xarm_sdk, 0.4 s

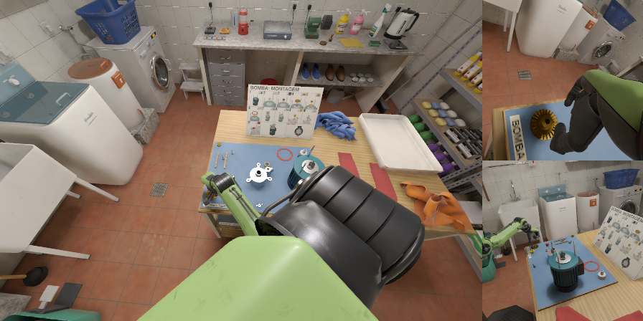R 450 -131 69, 0 0 -100, 100 7 0, 20, tips 17 23 107, 17 71 108, 6 43 74, -10 40 66. Base. Head -38 56. Camera 106 -44 799, 44 -35 -83, -62 -78 0
arm.set_servo_cartesian([449.6, -131.0, 68.8, -179.9, 0.1, 93.9])
arm.set_gripper_position(173)
arm.move_thumb(16.5, 22.6, 106.7)
arm.move_index(16.7, 71.0, 108.0)
arm.move_middle(6.1, 43.3, 74.0)
arm.move_ring(-10.3, 40.4, 66.1)
base.move(0.0, 0.0, 0.0)
head.move(-38.4, 56.2)

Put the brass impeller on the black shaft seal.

arm.set_servo_cartesian([448.9, -128.4, 67.0, -180.1, -2.5, 90.7])
arm.set_gripper_position(176)
arm.move_index(16.6, 71.0, 107.9)
arm.move_middle(6.1, 43.3, 74.1)
arm.move_ring(-10.3, 40.3, 65.3)
